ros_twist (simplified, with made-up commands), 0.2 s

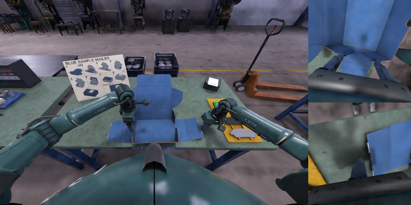R 440 -309 21, 0 18 -98, -2 98 18, 0. L 431 119 99, 1 -1 -100, -100 -2 -1, 91. Base. Head 0 46. Camera 110 0 585, 70 0 -72, 0 -100 0

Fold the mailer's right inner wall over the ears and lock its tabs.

right_twist: {linear: {x: 0.000, y: 0.012, z: -0.032}, angular: {x: 0.19, y: 0.00, z: 0.00}}
right_gripper: {position: 0.000}
left_twist: {linear: {x: -0.002, y: 0.000, z: -0.012}, angular: {x: 0.01, y: 0.00, z: 0.00}}
left_gripper: {position: 0.082}
cmd_vel: {linear: {x: 0.000, y: 0.000}, angular: {z: 0.00}}
head: {pan: 0.00, tilt: 0.00}
